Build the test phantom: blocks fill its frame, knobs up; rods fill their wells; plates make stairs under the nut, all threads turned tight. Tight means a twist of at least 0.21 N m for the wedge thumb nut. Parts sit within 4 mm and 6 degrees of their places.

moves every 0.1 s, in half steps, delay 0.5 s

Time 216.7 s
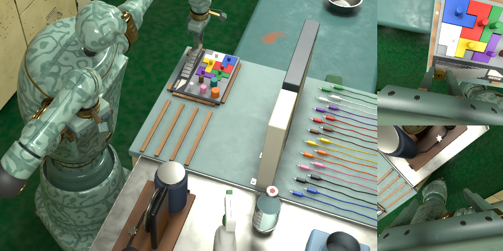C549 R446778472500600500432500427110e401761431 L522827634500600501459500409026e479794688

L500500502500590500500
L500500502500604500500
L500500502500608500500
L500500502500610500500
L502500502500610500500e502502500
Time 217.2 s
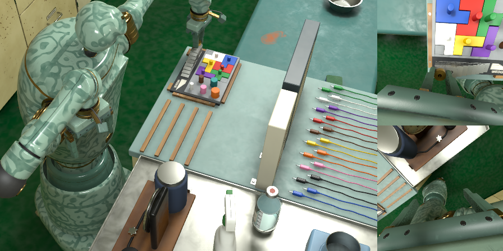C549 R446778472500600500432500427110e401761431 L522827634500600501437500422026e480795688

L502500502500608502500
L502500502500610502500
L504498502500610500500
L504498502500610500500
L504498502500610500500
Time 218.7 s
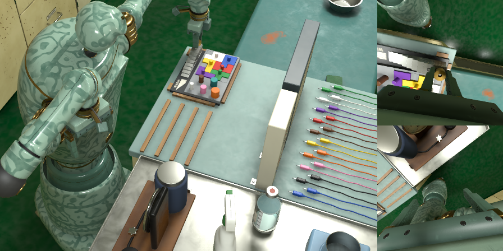C549 R446778472500600500432500427110e401761432 L522828635500600501556500583026e478793689

L502498496500610500500
L502498496500610500500
L502498496500610502500e504502502
L500498498500610502500
L500498498500610502500
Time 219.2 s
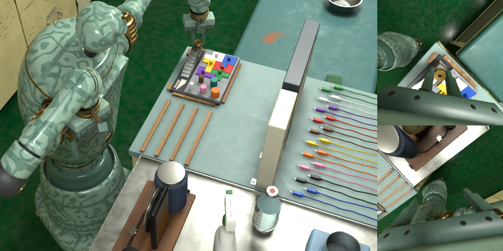C549 R446777472500600500432500427110e401761432 L522828635500600501600500496026e478793689

L500498498500598502500
L500496498500576500500
L500496498500550500500
L500496500500524500500
hold
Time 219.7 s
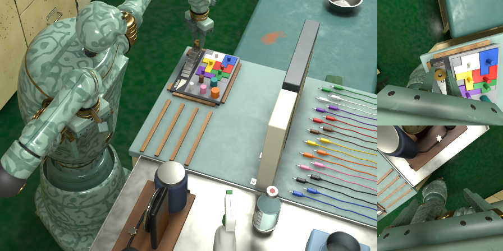C549 R446778472500600500432500427110e401761432 L522828635500600500548500412026e478792689

hold
hold
R500500502 L500496500500498500510
L500496500500498500509
L498498500
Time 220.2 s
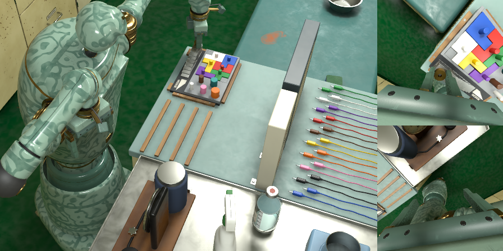C549 R446778472500600500432500427110e401761432 L522828634500600500510500400026e478791689

hold
L498500500500488500500
L500500500500464500500
L500500500500436500500
L498500500500410500500
L498498500500396500500
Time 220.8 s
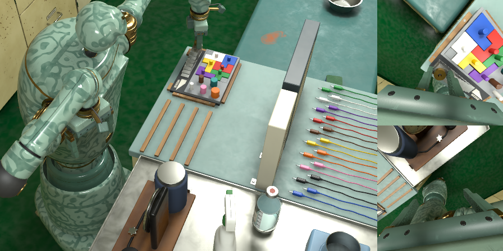C549 R446778472500600500432500427110e401761432 L522828634500600500511500401035e478791689

L500498500500392500500
L500500500500392500500
L500500500500392498500
L498498500500392498500e502508502
L498498500500392498500
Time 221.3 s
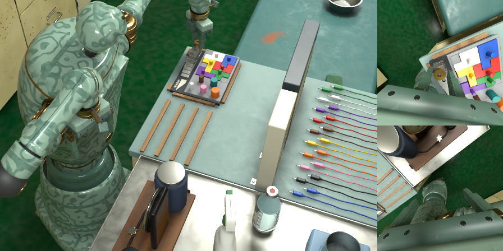C549 R446778472500600500432500427110e401761432 L522828634500600500569500428035e478791689

L500500500500392498500
L500500500500392500500
L500498500498392500500
L498500500498392500500
L498500502500392500500
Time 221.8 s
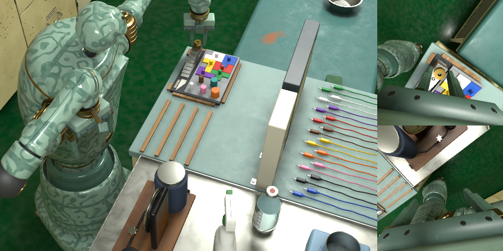C549 R446778472500600500432500427110e401761432 L522827634501600501598499521035e478792689

L500500502500392500500e506508500
L500498500500390498500
L500498500500390498500
L498500500500392500500
L498500500500392500500
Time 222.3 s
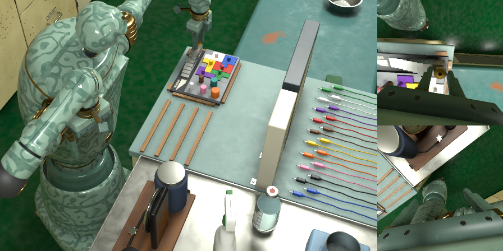C549 R446778472500600500432500427110e401761432 L522828634500600500534500594035e478792689

L500500500500390500500
L500498500500392500500
L498498500500392500500
L498500500500392500500
L498500500500392500500
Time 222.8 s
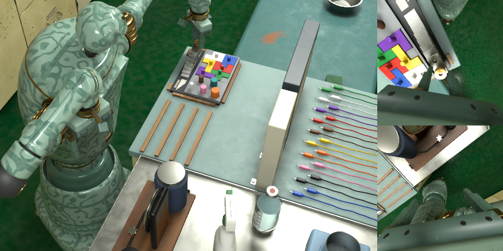C549 R446778472500600500432500427110e401761432 L522828634500600501437500578035e479793689

L500500500500392500500e502506502
L500498500500392500500
L500498500500394500500
L498500500500402500500
L498500500500422498500
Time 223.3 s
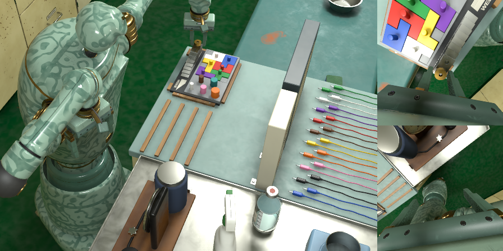C549 R446778472500600500432500427110e401761432 L522828634500600501401500487035e479793688

L500498500500450498500
L500498500500476500500
hold
hold
L500500500500502500465
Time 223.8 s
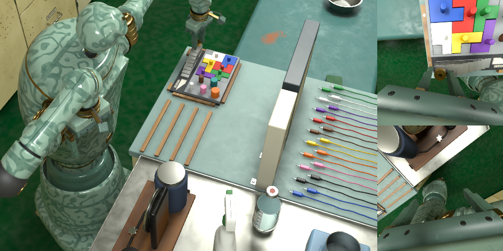C549 R446778472500600500432500427110e401761432 L522828634500600501450500413035e479794688

hold
hold
hold
L498500500498514500500
L498500500500536500500
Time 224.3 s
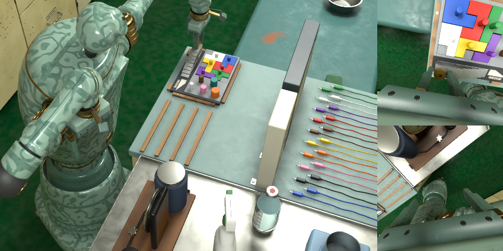C549 R446778472500600500432500427110e401761432 L522828634500600501459500409033e479794688

L498500502500564500500e504506502
L500500502500590500500
L500498502500604500500
L500498502500608500500
L500498502500608500500
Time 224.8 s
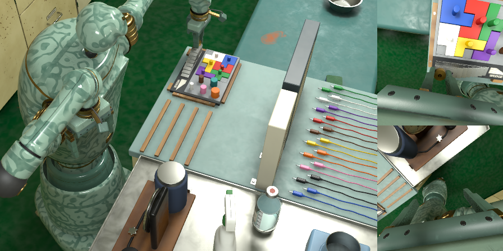C549 R446778472500600500432500427110e401761432 L522828634500600500448500415026e479794688

L502498502500610500500
L502498502502610500500
L502498504502608500500
L504498504502608500500e504502500
R500500500 L504498502502608500500
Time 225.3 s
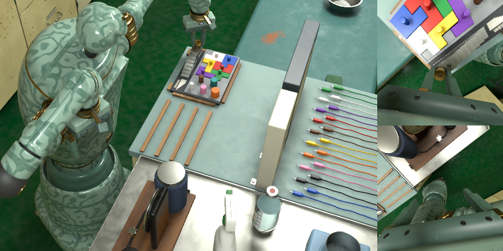C549 R446778472500600500432500427110e401761432 L522828634500600500400500491026e479794688

L504498502502606500500
L506498502502606500500
L506498502502608500500
L506498500500608498500
L506498500500608498500
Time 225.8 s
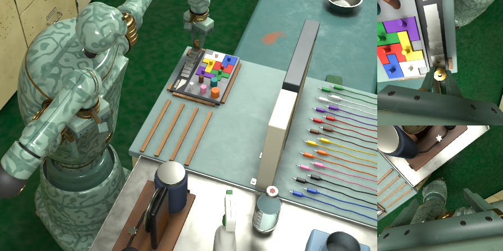C549 R446778472500600500432500427110e401761432 L522828634500600500441500581026e479794689

L506498500500610498500e506504500
L506498498500608498500
L506498498500608498500
L504498498500608500500
L504498496500608500500
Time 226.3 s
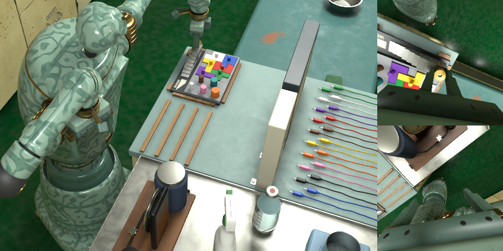C549 R446778472500600500432500427110e401762432 L522828635500600500538500593026e478792689

L504498496500608500500
L502498496500610500500
L502496496500610500500
L502496496500608500500e506502498
L500496498500608502500
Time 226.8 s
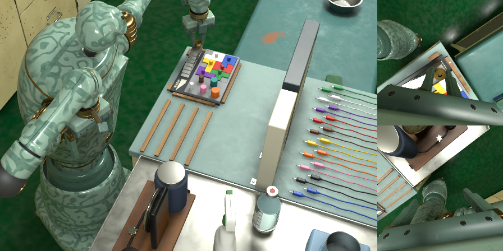C549 R446778472500600500432500427110e401761432 L522828635500600501599500517026e478792689

L500496498500610502500
L500496498500598502500
L500496498500576500500
L500496498500550500500
L500496500500522500500
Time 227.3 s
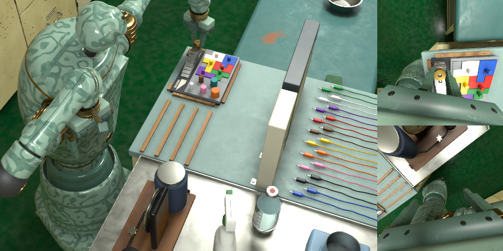C549 R446778472500600500432500427110e401761431 L522828635501600500565500424026e478792689

hold
L500496500500500500500
hold
L500496500500500500510
L498496500500500500509
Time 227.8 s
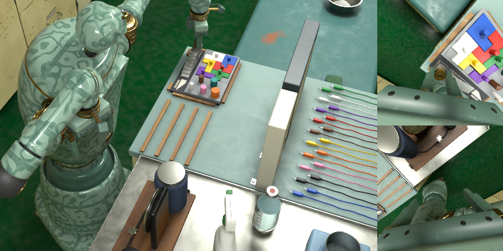C549 R446778472500600500432500427110e401761431 L522828634500600500510500401026e478791689

L498498500
hold
L500500500500486500500
L500500500500462500500
L498500500500436500500
L498498500500412500500e502508502
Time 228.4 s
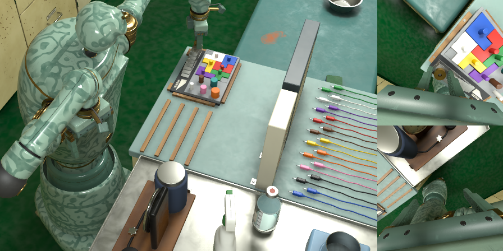C549 R446778472500600500432500427110e401761431 L522827634500600500510500401036e478791689

L500498500500396500500
L500500500500392500500
L498500500500392500500
L498498500500392498500
L500498502500392498500
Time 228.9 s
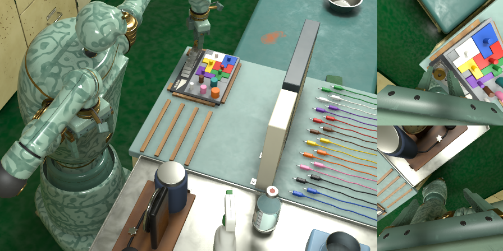C549 R446778472500600500432500427110e401761432 L522828634500600500544500410035e478791689

L500500502500392500500
L500500500500392500500e504508502
L498500500500390498500
L498498500500392498500
L498498500500392500500
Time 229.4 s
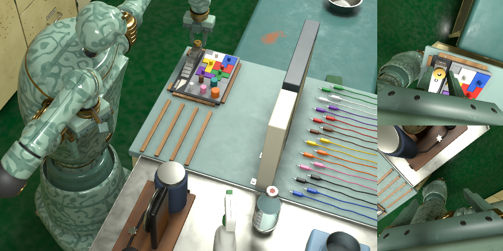C549 R446778472500600500432500427110e401761432 L522827634501600500600499491035e478792689

L500500500498392500500
L500500500500390498500
L498498500500390500500
L498498500500392500500e506508500
L500500500500394500500
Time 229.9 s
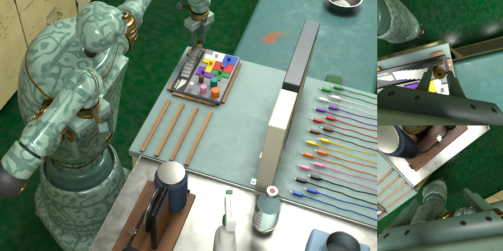C549 R446778472500600500432500427110e401761432 L522827634501600501560499580035e479793689

L500500500500392498500
L498500500500392500500
L498498500500392500500
L500500500500390500500
L500500500500392500500
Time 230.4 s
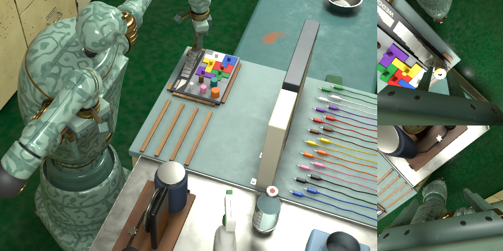C549 R446778472500600500432500427110e401762432 L522827634500600501463499593035e479794688

L500500500500394500500
L500498500500392500500
L498498500500392500500
L498500500500390498500e502508502
L500500500500402498500
